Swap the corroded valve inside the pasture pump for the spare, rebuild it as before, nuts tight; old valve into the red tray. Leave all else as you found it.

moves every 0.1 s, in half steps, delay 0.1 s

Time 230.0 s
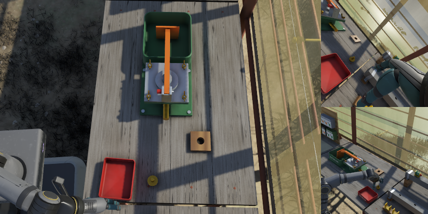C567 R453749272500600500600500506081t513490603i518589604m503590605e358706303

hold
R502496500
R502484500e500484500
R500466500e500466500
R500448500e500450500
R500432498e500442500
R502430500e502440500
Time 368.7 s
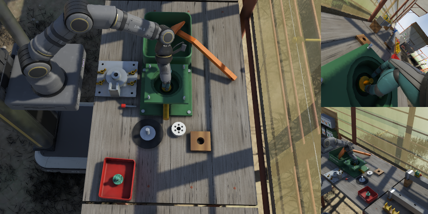C567 R505784395500600500497500400022t513515605i513564606m506536557e433702414

R507456472t500482499i500517499m500500503
R513466452t500486499i500514499m500500502
R517478435i500508499
R521488422
R523496416
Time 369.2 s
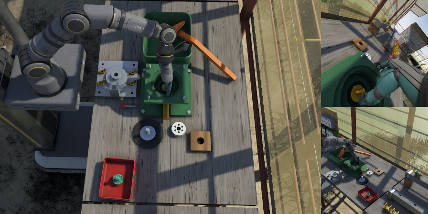C567 R507777387500600500497500400055t512494604i513585605m505536562e433701410

R523498414
R523500414
R523500414
R523500414
R523500412
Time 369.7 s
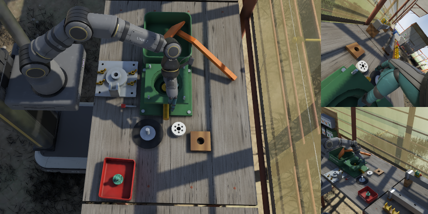C567 R511777371500600500497500400055t512493604i513586605m505536562e436704404

R523504414
R522520420
R518536429
R513556446
R510568461
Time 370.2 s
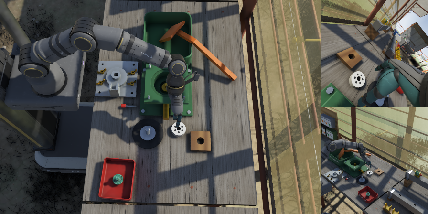C567 R516780356500600500497500400055t512493604i513586605m505536562e441710398

R507570474
R505564483
R503552487
R500542492
hold
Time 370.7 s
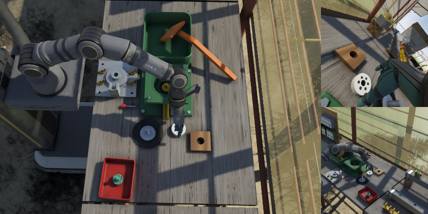C567 R517792352500600500497500400055t512493604i513586605m505536562e445716396

R500514498
hold
hold
hold
hold
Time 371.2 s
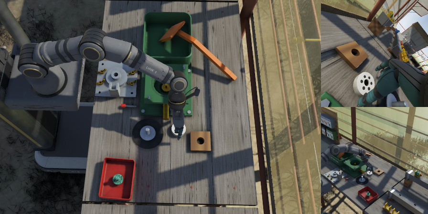C567 R517795352500600500497500400055t512493604i513586605m505536562e445717396

R500510498t500507500i500494500
R500520498
R502530498i500495500
R502532498t500505500i500494500
Rt500506500i500494500
R500514500t500506500i500494500
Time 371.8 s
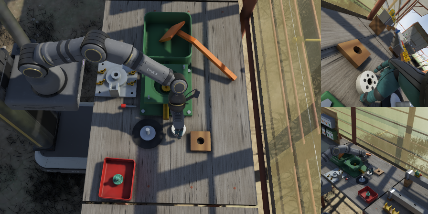C567 R517799351500600500497500400042t513502604i513576605m505536562e446719396

Rt500505500i500494500
Rt500505500i500494500
hold
Rt501509500i501490500m500500498
Rt501514499i501486499m500500497
hold
Rt501516499i501485499m500500497
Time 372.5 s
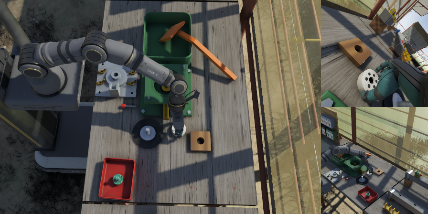C567 R517800351500600500497500400035t513506604i513571605m505537560e446720396

Rt501515499
Rm500500497
R500498498
R500486498
R500468500m500500498
R499436504
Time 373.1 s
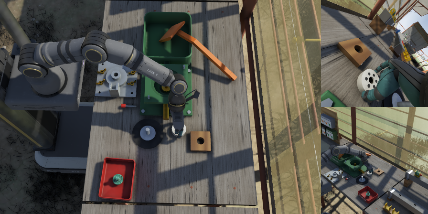C567 R517799351500600500497500400035t513506604i513571605m505537556e446719396

R496408511
R494384520m500501498
R489376535
R481394565
R473422595e458438535
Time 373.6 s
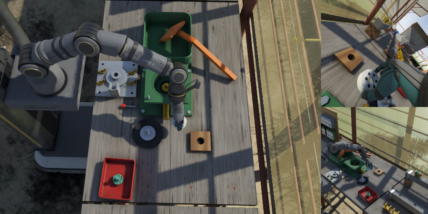C567 R516779356500600500497500400035t513506604i513571605m505538553e440709399

R465452619
R462470632
R461482639
R459490639
R462510624
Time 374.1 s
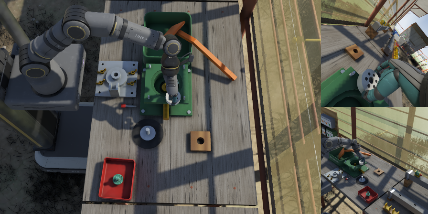C567 R509773381500600500498500400035t513506604i513571605m505538553e433700408

R470530602
R479544568
R489550537
R495548515
R499542504
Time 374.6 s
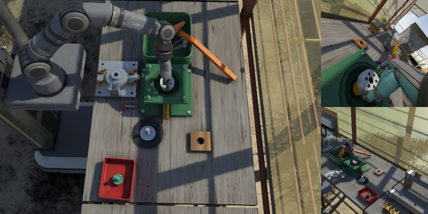C567 R505780394500600499497499400035t513506604i513571605m505538553e432700413

R500528500
hold
hold
hold
hold
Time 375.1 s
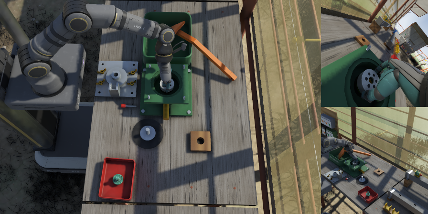C567 R505783394500600500497500400035t513506604i513571605m505538553e433702414

hold
R498498500502500498500
hold
R498502500
R498508500
R500512500
R500514500
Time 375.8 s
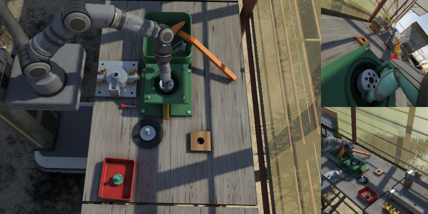C567 R505784395501600500497500400035t513506604i513571605m505538553e433701414

R500514498
R500514498
R500514498
R500514498
R500514500
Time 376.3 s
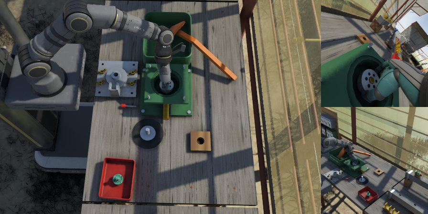C567 R505787395501600500497500400035t513506604i513571605m505538553e434703414

R500514500
hold
hold
hold
hold
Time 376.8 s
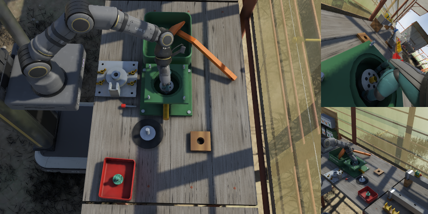C567 R505789395501600500497500400035t513506604i513571605m505538553e434703414

Rt500508500i500492500
R500502498t501500500i500499500
Rt500499500i500501500
Rt500499500i500502500
Rt500498500i500502500
R502496498t500498500i500503500
R502474498t500496500i500503500
